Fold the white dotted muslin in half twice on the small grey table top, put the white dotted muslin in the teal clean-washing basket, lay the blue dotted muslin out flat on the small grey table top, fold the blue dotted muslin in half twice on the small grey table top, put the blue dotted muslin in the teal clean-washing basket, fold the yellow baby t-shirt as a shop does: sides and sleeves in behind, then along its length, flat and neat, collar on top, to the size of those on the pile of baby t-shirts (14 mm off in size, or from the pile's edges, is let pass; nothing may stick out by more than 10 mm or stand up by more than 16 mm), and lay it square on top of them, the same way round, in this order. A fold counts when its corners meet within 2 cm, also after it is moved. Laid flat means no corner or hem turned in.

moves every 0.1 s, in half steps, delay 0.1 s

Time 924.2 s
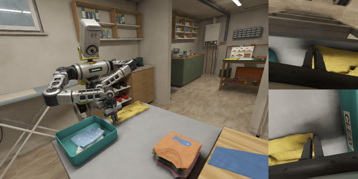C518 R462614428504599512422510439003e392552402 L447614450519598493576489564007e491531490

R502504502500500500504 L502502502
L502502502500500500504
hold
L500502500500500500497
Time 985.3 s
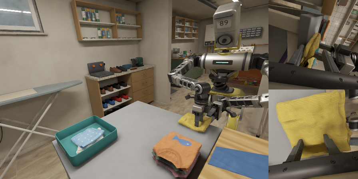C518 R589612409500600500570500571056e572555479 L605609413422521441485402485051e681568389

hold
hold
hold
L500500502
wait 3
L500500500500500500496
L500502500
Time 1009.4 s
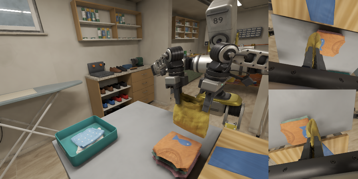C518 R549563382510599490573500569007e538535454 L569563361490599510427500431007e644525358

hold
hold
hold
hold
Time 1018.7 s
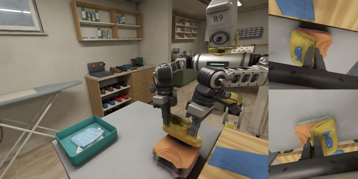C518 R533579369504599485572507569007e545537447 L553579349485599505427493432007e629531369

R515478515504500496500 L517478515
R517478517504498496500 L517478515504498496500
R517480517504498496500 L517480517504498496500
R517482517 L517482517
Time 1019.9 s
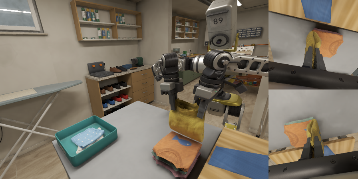C518 R544569380509599490572501570007e538537455 L564568360490599509429500430007e640528360

R515498515 L517498515
R513498511 L513498511
L506500506
hold
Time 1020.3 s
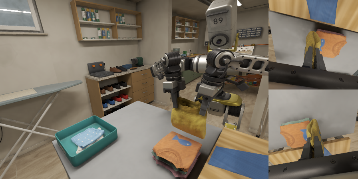C518 R547568383510599490571500570007e537538456 L567568363490599510429500429007e643528358

hold
hold
hold
R500506500 L500504502
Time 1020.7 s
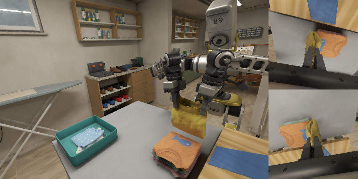C518 R547568383510599490571500570007e537538456 L567568363490599510429500429007e643529358

R500512500 L500510500
R498516498500500500500 L498516498
R496516496 L496516494e500500500
R490512490 L490512490
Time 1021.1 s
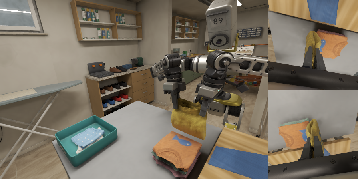C518 R547571383510599490571500570007e537539457 L567570363490599510429500429007e643529358

R485508487 L485508487500502500500
R483508485500502500500 L483508483
R483506483 L483506481
R485506485 L483508485
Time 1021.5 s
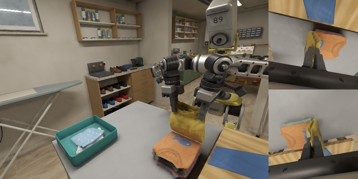C518 R544573380510599490572500570007e539538454 L564572359490599510429500430007e640529360

R485508485 L485510485500502500500
R485510485 L485512485
R485512485500502500500 L485512485
R485512487 L483512485
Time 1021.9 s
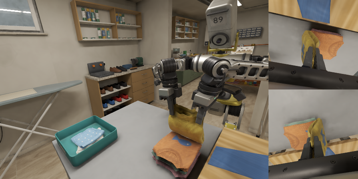C518 R540575376509599490572500569007e541538452 L560575356490599510428500431007e636530363

R487512487 L485512485
R485512487 L485514487498502500500
R485512485498502502500 L485514485496502502500
R485514485 L485514485
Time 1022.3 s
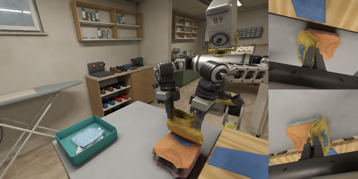C518 R538577373509599489572501569007e543538449 L557577353490599509427499431007e632531366

R485516487498500504500 L485514485496500504500
R485516487496500504500 L485516487496500504500
R487516487496502504500 L487516487496500504500
R487516487496502504500 L487516489496502504500
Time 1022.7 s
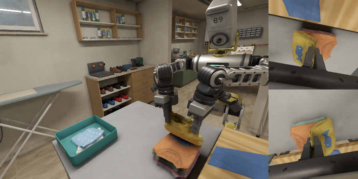C518 R534581370506599487573505568007e544539447 L554580350487599507427495432007e629532368

R487518489 L487518487
R489518488496500502500 L487520489498500502500
R491520488496500504500 L490520490496500504500
R492520490496500504500 L491520488496500504500
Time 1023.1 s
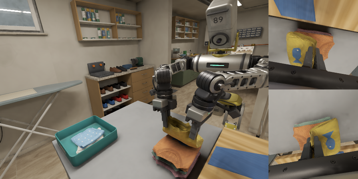C518 R532585367503599484573509568007e546540446 L551585347484599504427491432007e627534370

R492520492496500504500 L492522490496500504500
R492520494496502504500 L490522494496502504500
R494520494 L494520494496502504500
R496516496498500502500 L496516494
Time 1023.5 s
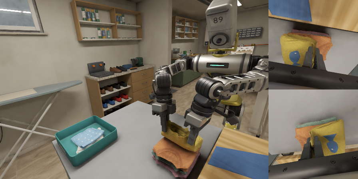C518 R530589366500598481573512567007e546542446 L549589346482598502427488433007e627537371

R496512498498500502500 L498512496498500502500
R498506500 L498508500
R500502498
hold
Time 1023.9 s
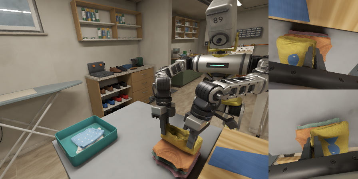C518 R530591366499598481573514567007e546543446 L549591345480598501427486433007e627538370

R500500500
hold
R498500500498500500500 L500500500500498500500
R496502496498498502500 L498500498498498500500
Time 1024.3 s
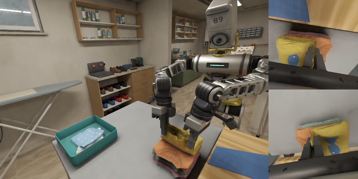C518 R529591365499598480573514567007e546544447 L549591345480598501427486433007e627538370

R496502496 L498500498498498502500
R498500496498498502500 L498502498
L500502498
hold
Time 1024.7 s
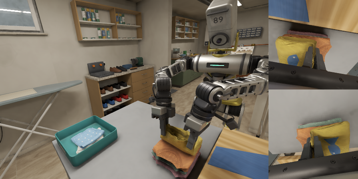C518 R529591365498598479572516568007e546544447 L549591345479598500428485432007e628538370

R498502498 L498500500498500502500
R498502496498500502508 L498500498496500502508
R496500494496500504500 L496500494496500504500
R494500494496500504510 L494500494496500504510
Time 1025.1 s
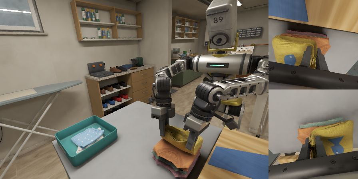C518 R528592364496597477572519567025e546544447 L548591344477597498428481433024e629538369

R494500492496500504500 L494500494496500504500
R494500492494500506510 L492500492494500506511
R492498492494500506500 L492498490494500506500
R490498492494500506510 L492498490494500506510
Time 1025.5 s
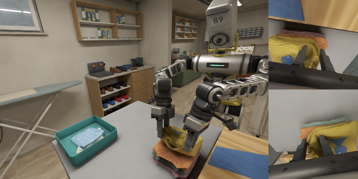C518 R527591362493596474571523567035e545544447 L547591343474596494429477433036e629539368

R490496492494500506500 L490496492494500506500
R492494492494500506511 L492494492494500506510
R492492490494500506500 L492492490494500506500
R490492490494500506509 L492492490494500506509
